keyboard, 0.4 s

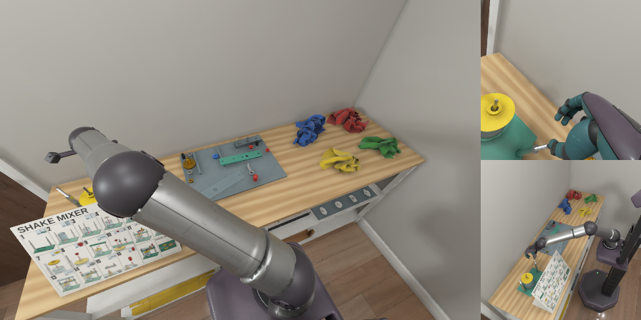R -486 571 474, -1 100 -1, -52 0 86, 31, tips 15 24 124, 24 70 126, 6 70 125, -10 41 65, -22 39 59. Base. Camera 833, 0 75 66, 100 0 0

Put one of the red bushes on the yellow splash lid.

> d87 f12 w42 e4 x1 ring 0 -1 1
